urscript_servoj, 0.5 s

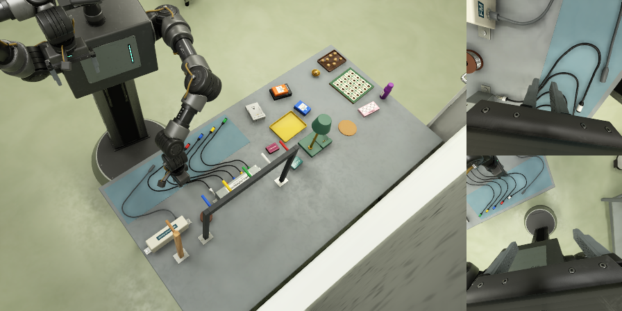R joints 157 23 -89 115 -84 67 -172, 288 -134 523, 0 0 -100, 0 -100 0, 110. L joints 100 -1 -126 78 -56 17 93, 567 54 63, 0 0 -100, -97 -22 0, 22. Torso joints 727. Camera 1182 -141 1477, -39 28 -88, 48 87 7
servoj([2.7343, 0.3944, -1.5534, 2.0156, -1.4626, 1.1674, -3.0065]) # right
rq_move(0) # right
servoj([1.7501, -0.0161, -2.2021, 1.3551, -0.9803, 0.3039, 1.6316]) # left
rq_move(203) # left
set_torso([0.727])

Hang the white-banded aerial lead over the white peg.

servoj([2.7294, 0.3960, -1.5495, 2.0209, -1.4581, 1.1639, -2.9978]) # right
servoj([1.7851, -0.1699, -2.1740, 1.3864, -0.9725, 0.3160, 0.8268]) # left
set_torso([0.728])
